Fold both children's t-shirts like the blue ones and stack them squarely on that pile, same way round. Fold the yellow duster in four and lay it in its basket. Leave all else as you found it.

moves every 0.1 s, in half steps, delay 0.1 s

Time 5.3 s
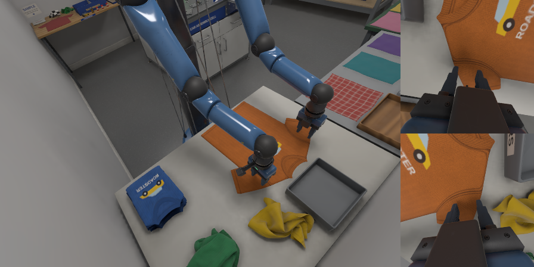C551 R527693333500600500558500418043e472615389 L585693384500600500434500576042e546617451

R509512500 L508516502
R502502501500498500497 L502504501500502500497
L497498501500500500497
hold
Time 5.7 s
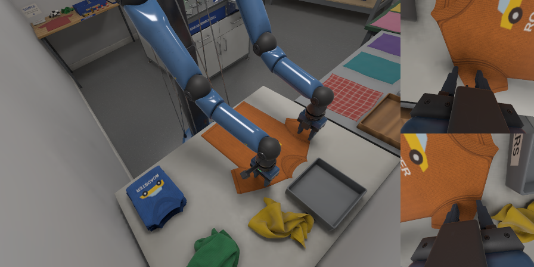C551 R529696333500600500562500422043e475612387 L587696384500600500438500579040e547616450

hold
hold
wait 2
R498502499 L500502500
R498508499 L500508500
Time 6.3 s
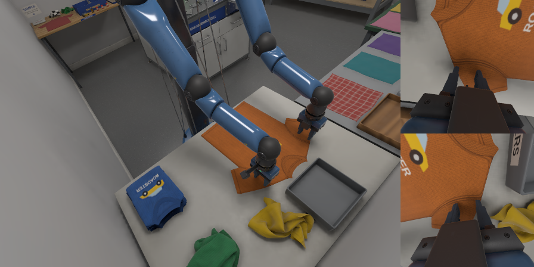C551 R529696333500600500562500422040e475612387 L587696384500600500438500578039e547616450

R500512500 L500512500
R502514501 L499512502
R500512500 L500510500
R500508500 L500508500
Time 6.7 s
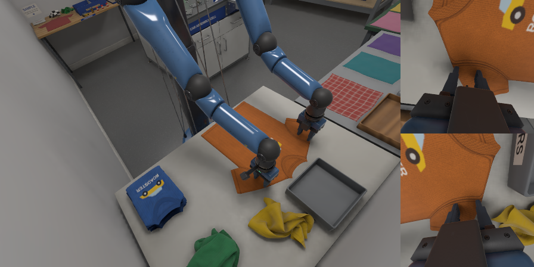C551 R529698333500600500562500422040e476611386 L587698384500600500438500578039e547615449

R500506500 L500504500
R499506502 L500504500
L500506500
R500506500
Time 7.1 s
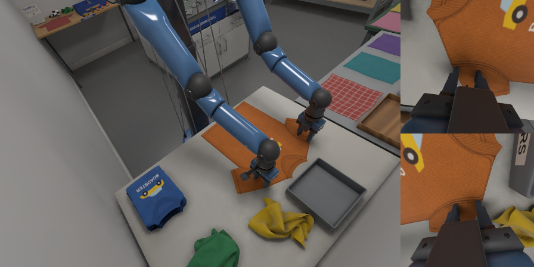C551 R529699333500600500562500422039e477610386 L587699384500600500438500578039e548615449

hold
R500508500 L500506500
R500508500500500500494 L500506500500500500495
R500506500
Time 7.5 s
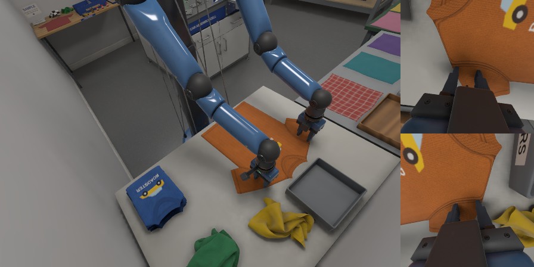C551 R529699333500600500562500422040e477609385 L587699384500600500438500578039e548615449

L500506500500500500495
L500508500
hold
L500506500
R500508500500500500495 L500506500500500500494
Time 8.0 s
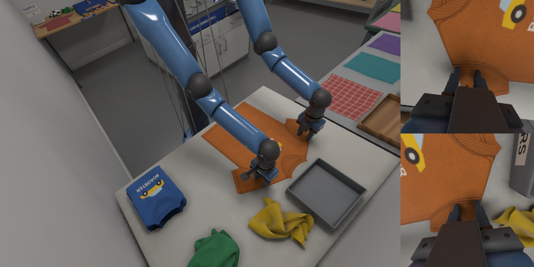C551 R529699333500600500562500422034e477609385 L587699384500600500438500578034e548614449

hold
hold
hold
R498506499500500500494 L500508500500500500495
hold
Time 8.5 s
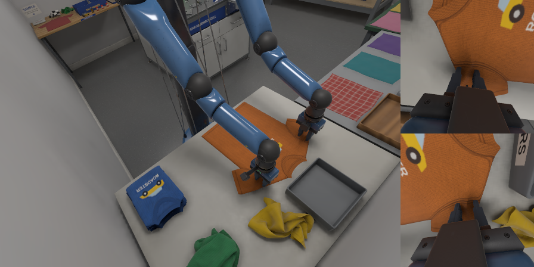C551 R529699333500600500562500422029e477609385 L587699384500600500438500578029e548615449

hold
R500508500 L500506500
R500508500500500500495 L500506500500500500494
hold
hold
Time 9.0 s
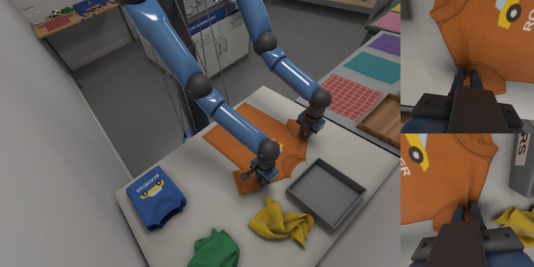C551 R529699333500600500562500422019e477610385 L587699384500600500438500578019e548615449

hold
R500506500500500500494 L501508498500500500495
hold
hold
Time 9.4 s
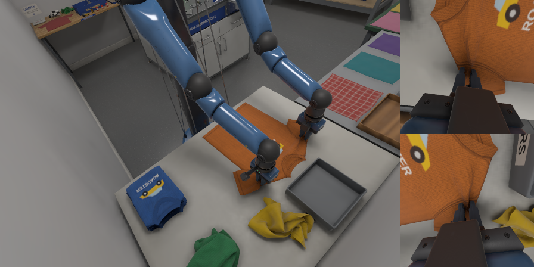C551 R529699333500600500562500422014e477610385 L587699384500600500438500578014e548614449

R498508499 L502506501
R500508500500500500496 L502506501500500500495
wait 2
R498506499 L500508500
R498506499500500500496 L500508500500500500497
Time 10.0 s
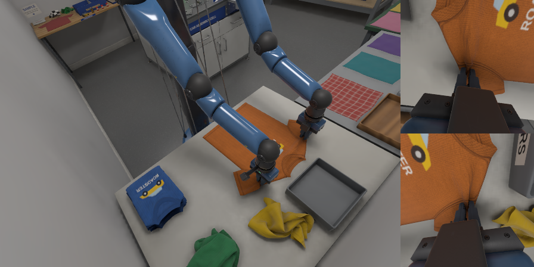C551 R529699333500600500562500422010e477610386 L587699384500600500438500578009e548615449

L500506500
R500508500
L500506500500500500503
R500506500 L500508500500500500495
hold
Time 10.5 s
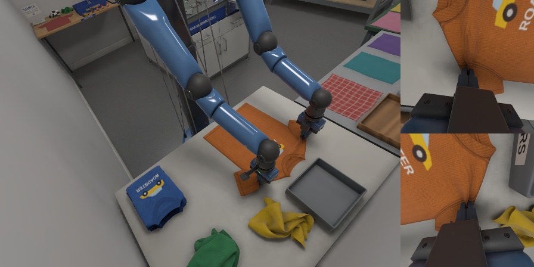C551 R529699333500600500562500422005e477610386 L587699384500600500438500578005e548615449

L500506500
hold
hold
hold
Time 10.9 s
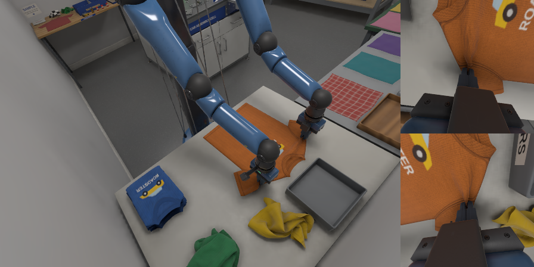C551 R529699333500600500562500422005e477610386 L587699384500600499438500579003e548615449

hold
hold
R500508500
hold
R500506500
L500508500
hold
L500506500
hold
hold
hold
hold
R500508500
hold
R500506500
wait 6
R500508500
hold
R500506500
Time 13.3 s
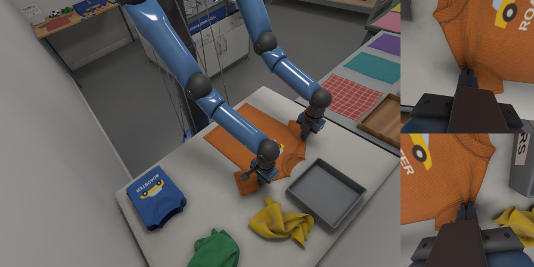C551 R529699333500600500562500422005e477610386 L587699384500600499438500578003e548615449

hold
L500508500
hold
L500506500
R500508500
hold
hold
R500506500
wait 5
R500508500
hold
R500506500
L500508500
hold
L500506500
hold
R500508500
hold
hold
R500506500
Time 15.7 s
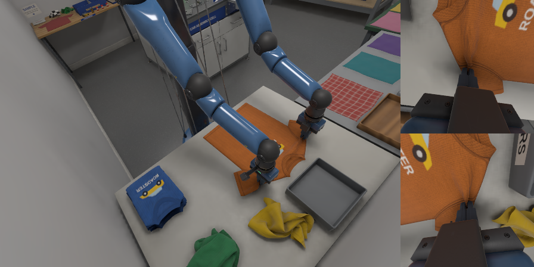C551 R529699333500600500562500422005e477610386 L587699384500600499438500578003e548615449

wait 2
R499496502 L502496501
R495484504 L503484499
R495468506 L505468496
R494456508 L505456496501500498500
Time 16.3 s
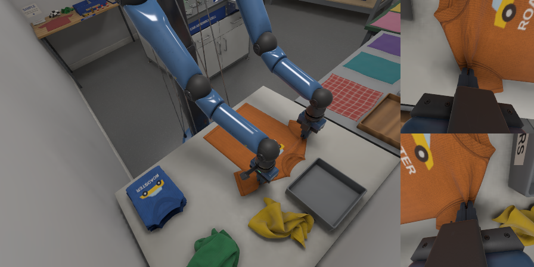C551 R529697334500600500562500422005e475612387 L587697384500600500438500578003e547615450

R495450506 L504450497
R495446504 L502446496
R499444502497500496500 L505444496499500497500
R501446498494500495500 L505446494496500495500
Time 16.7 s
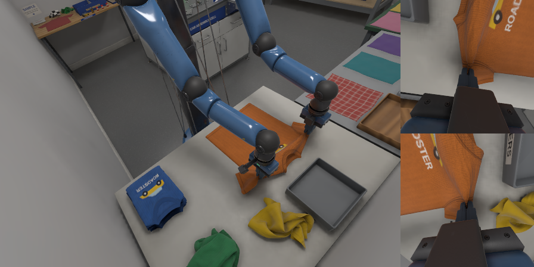C551 R528686335500600500562499422005e472616391 L588687383500600500438501578003e547616451

R502448496494500495500 L505446494492500494500
R504446497492500494500 L505446496490500493500
R504446497492500494500 L504446497492500494500
R505444496492500494500 L505444496492500494500
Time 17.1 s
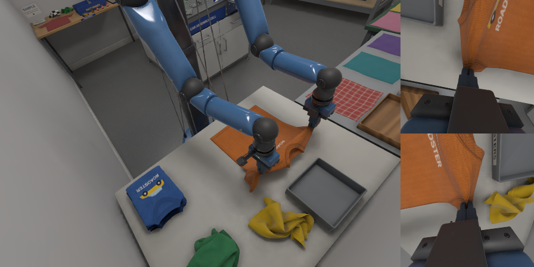C551 R528674334505600494562492422005e469619394 L589674381505600494438508578003e545618453

R504446493492500494500 L503446495492500494500
R505448491492500494500 L503448495493500492500
R506446492492500494500 L505446494493500492500
R506444492490500493500 L505446494490500493500
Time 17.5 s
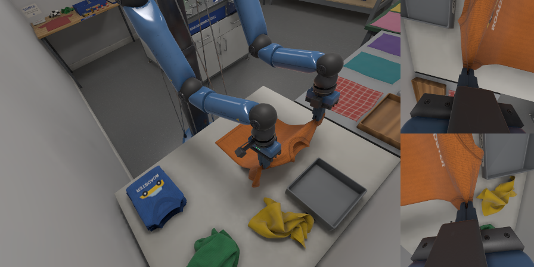C551 R529662333510599488561484423005e468620396 L590662380510599488439516577003e544619455

R506446492489500492500 L505446494489500492500
R506448492489500492500 L506446492489500492500
R506446492489500492500 L509446491489500490500
R507446490489500490500 L509446491489500490500
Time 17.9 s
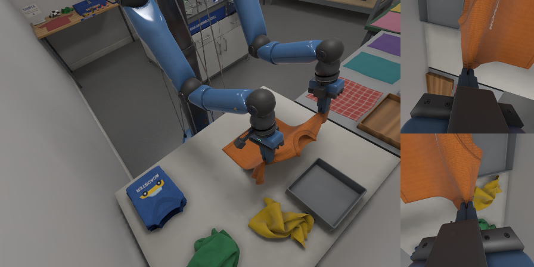C551 R530650331516597480560474424005e467620396 L591650379516597480440526576003e543620455

R508448489491500491500 L507448490489500492500
R508446489489500492500 L508448489489500492500
R510446489489500492500 L511446488489500490500
R510448489489500490500 L510446489489500490500
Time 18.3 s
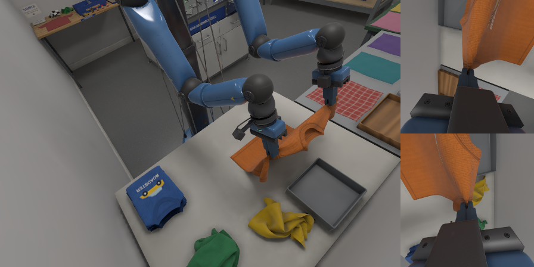C551 R532638329523593472558464427005e468619395 L593638376522593472442536573003e544619455

R508448489489500490500 L510446489489500490500
R508446489489500492500 L510448489489500490500
R508446489489502492500 L507446490489500492500
R509446491489500492500 L507446490489500492500
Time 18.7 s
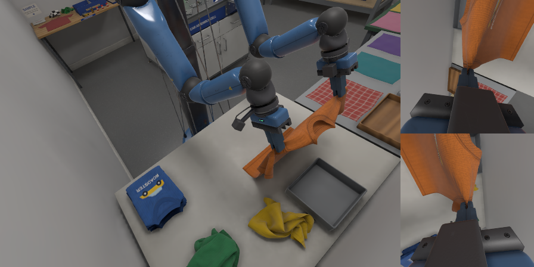C551 R534626326529589464555454430005e470618394 L595626374529589464445546570003e544618453

R509446491489500492500 L509446491489500490500
R507448490491500491500 L509448491491500491500
R507450490491500491500 L507450490490500493500
R507454490490500493500 L507454490490500493500
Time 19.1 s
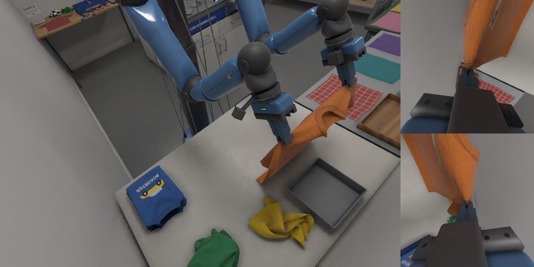C551 R536614324534583457551445434005e472616392 L597614372535583457448555566003e546616450

R506462492492500494500 L506462492492500494500
R503472495496500495500 L505472496496500495500
R501486498496500498500 L501486498497500496500
hold
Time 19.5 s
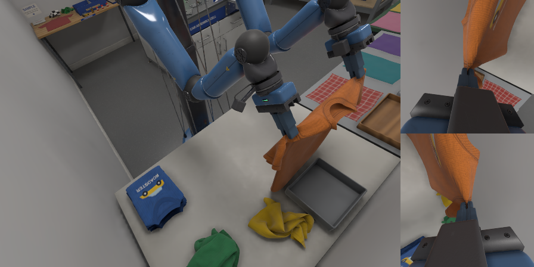C551 R538606322538579452549439438005e474614390 L598606370538579452451561562003e547614448

hold
hold
hold
hold
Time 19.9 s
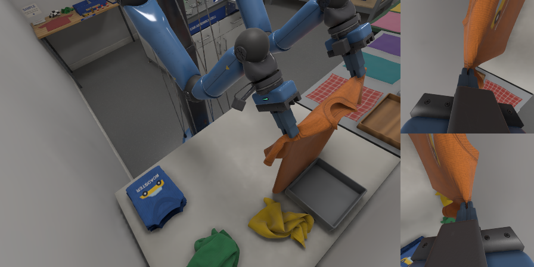C551 R538605322538579452549438438005e474614391 L598605370539579452451562562003e547614448

hold
hold
hold
hold
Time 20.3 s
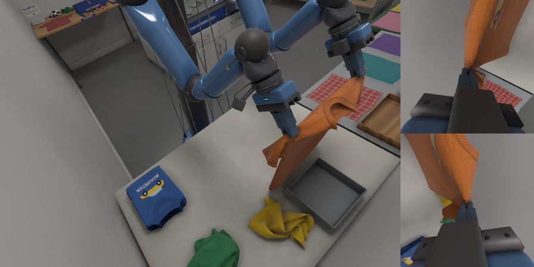C551 R538605322538579452549438438005e474614391 L598606370539579452451561562003e547614448

hold
hold
hold
hold
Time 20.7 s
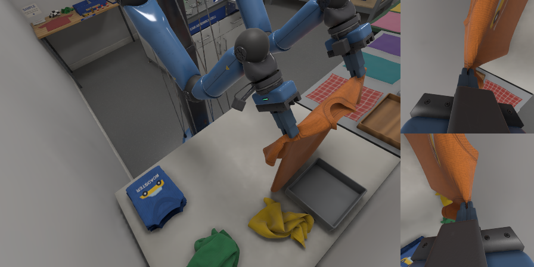C551 R538605322538579452549438438005e474614391 L598606370539579452451561562003e547614448

hold
hold
hold
hold
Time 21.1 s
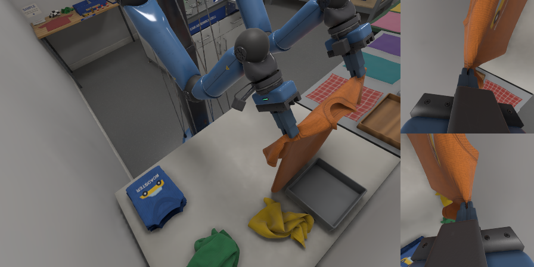C551 R538605322538579452549438438005e474614391 L598606370539579452451561562003e547614448

hold
hold
hold
hold
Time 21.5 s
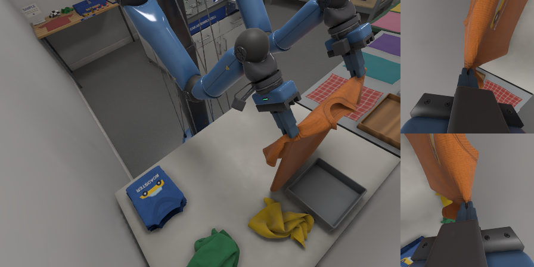C551 R538605322538579452549438438005e474614391 L598606370539579452451561562003e547614448

hold
hold
hold
hold
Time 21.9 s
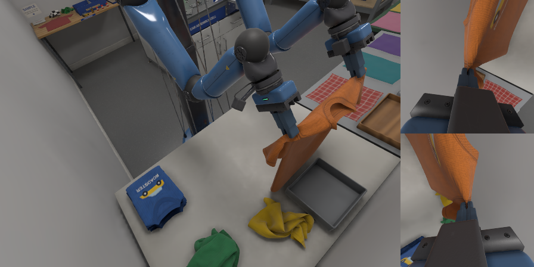C551 R538605322538579452549438438005e474614391 L598606370539579452451561562003e547614448

hold
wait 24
R494502508 L494502508
R485508515498500499500 L487508516498500499500
R479514523 L481512524496500498500
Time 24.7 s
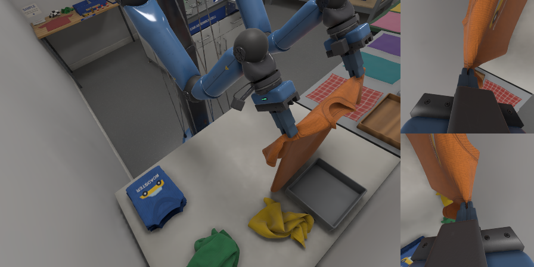C551 R537606323538579452549438438005e473615391 L597606371539579452451562562003e546615448

R475516530496502498500 L475516530496500498500
R473520534497502496500 L472520533496500498500
R473524535497500496500 L471524534496500498500
R472528533 L473526534
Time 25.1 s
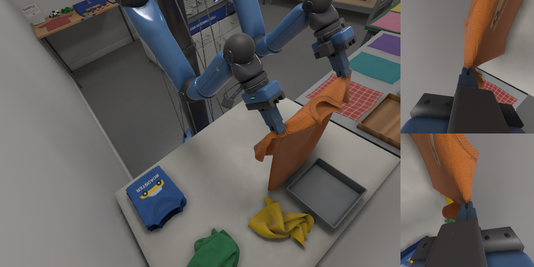C551 R532610330540577450547436439005e468620397 L592610377540577450452564560003e542620456

R473530531498500499500 L473530534498500499500
R474530532498500499500 L474532532
R474532532498500499500 L474532532498500499500
R474534529 L474532532
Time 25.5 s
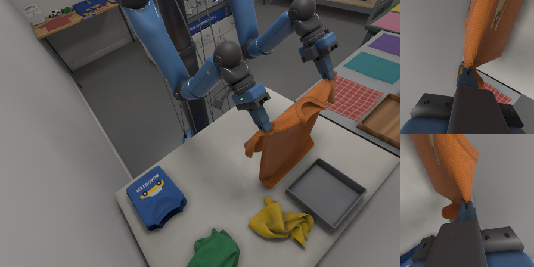C551 R526617337540576449546435440005e459626406 L586617385540576449453565559003e536626466

R474534529498500499500 L474534532499500497500
R475534530 L475534530
R475534530498500499500 L476534528498500499500
R476534528 L476534528
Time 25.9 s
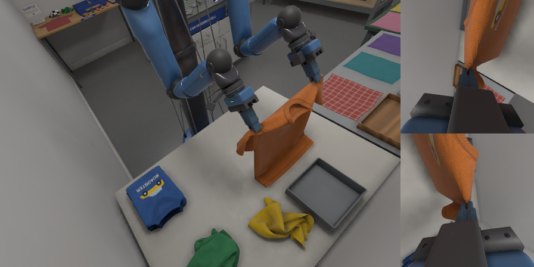C551 R520625344541575448546434441005e450630415 L581625392541575448454566559003e529630477

R478536529 L476536528498500499500
R476536528498500499500 L476536528
R476536528 L479536527498500499500
R477536526498500499500 L479536527
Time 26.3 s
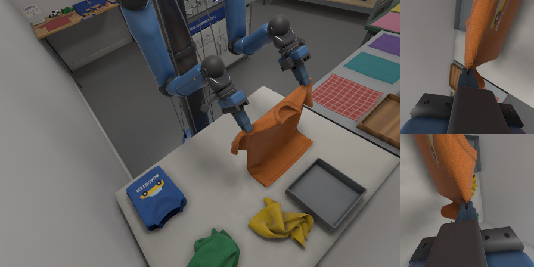C551 R515633350541574447546433442005e440632424 L576633398541574447454567558003e523632489

R477538526 L477538526499500497500
R477538526 L477538526
R479538527498500499500 L477538526498500499500
R479538527 L479538527
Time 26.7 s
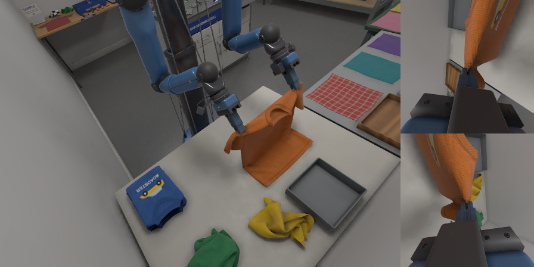C551 R510642356542573446545432442005e430632432 L571642404542573446455568557003e517632501

R477540526499500497500 L479538527498500499500
R478538525 L478538525
R478538525 L478538525498500499500
R478540525 L480540526
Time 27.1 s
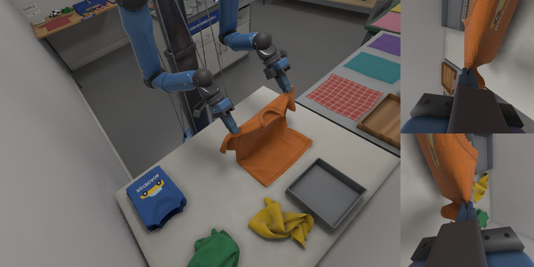C551 R506650362543572446544431443005e420630439 L566650410542572446455569557003e513630512

R477540526 L479540527
R479538527 L479538527
R480538526 L478538525
R478538525 L478540525
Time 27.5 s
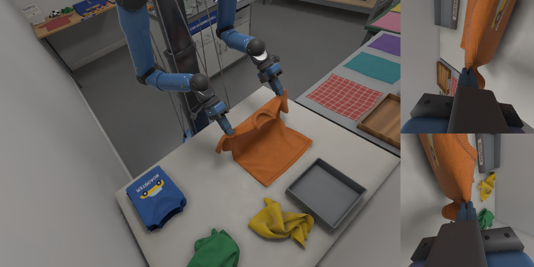C551 R501659368543572446544431443005e411627444 L562659416543572445455569556003e510627522

R478540525 L480540526
R480540526 L480538526
R480540526 L480538526
R478538525 L480538526
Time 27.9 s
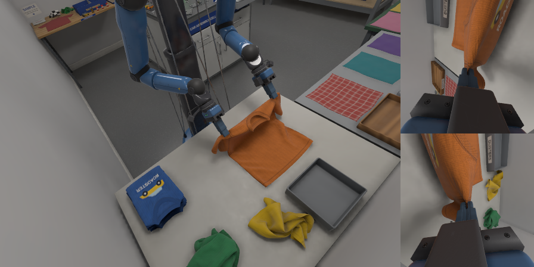C551 R497668374543572446544431443005e404624447 L557668422543572445455569556003e509624530

R478538525 L478540525
R480538526 L478540525
R479540527 L479540527
R477538526 L479538527
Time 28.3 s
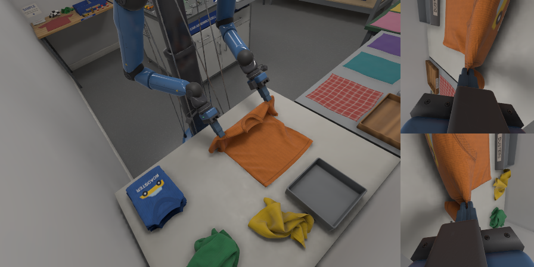C551 R492677380543572446544431443005e397621448 L553677428543572445455569556003e511621536

R477538526 L478538525
R478538525 L478538525
R478538525 L479538527
R481536524 L481536524
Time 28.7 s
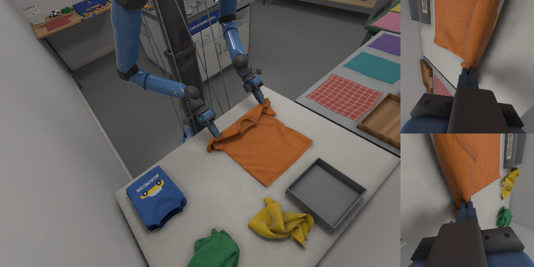C551 R487686386543572446544431443005e392619445 L548686434543572445455569556003e515619541

R484534521 L483534520
R485528517 L486526518
R489520512 L491518513
R495510506 L495510506
